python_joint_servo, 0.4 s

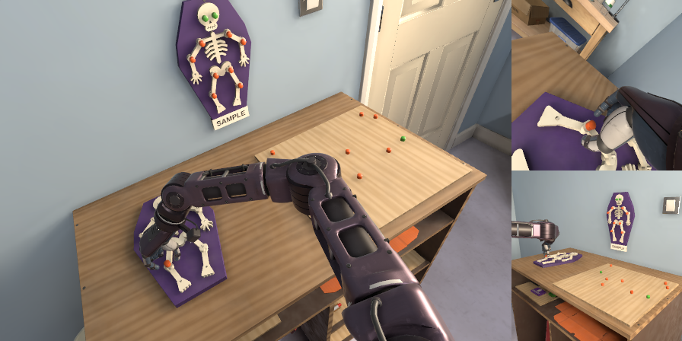R joints 61 77 -68 81 105 -51 -35, 494 -419 46, -1 0 -100, 87 49 0, 22, tips 12 16 105, 12 64 106, 5 37 62, -8 34 55, -18 34 49. Torso joints 605. Base. Camera 173 -108 640, 17 -70 -69, -99 -10 -13
arm.servo_j([1.072, 1.351, -1.193, 1.408, 1.838, -0.890, -0.610])
arm.gripper.move(0.022)
arm.move_thumb(0.012, 0.016, 0.105)
arm.move_index(0.012, 0.064, 0.106)
arm.move_middle(0.005, 0.037, 0.062)
arm.move_ring(-0.008, 0.034, 0.055)
arm.move_little(-0.018, 0.034, 0.049)
torso.move(0.605)
base.move(0.000, 0.000, 0.000)

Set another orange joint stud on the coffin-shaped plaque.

arm.servo_j([1.103, 1.423, -1.167, 1.475, 1.828, -0.936, -0.545])
arm.move_index(0.013, 0.063, 0.106)
arm.move_little(-0.017, 0.033, 0.050)
